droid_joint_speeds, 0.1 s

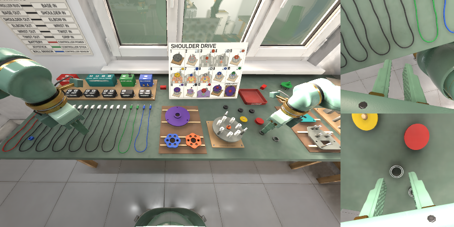R joints 119 74 -123 99 -113 83 -26, 486 -451 46, -1 0 -100, 45 -90 -1, 37. L joints 107 73 -86 130 -125 115 -11, 416 304 158, 0 0 -100, -52 -85 0, 20. Torso joints 188. Base. Head 0 51. Camera 212 0 494, 63 0 -78, 0 -100 0

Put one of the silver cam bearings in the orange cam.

[-0.14, -0.05, 0.01, -0.08, 0.04, -0.16, 0.05, 0.66, 0.00, -0.01, 0.00, 0.00, 0.00, 0.00, 0.00, 0.82, 0.000, 0.000, 0.000, 0.00, 0.00, 0.00]
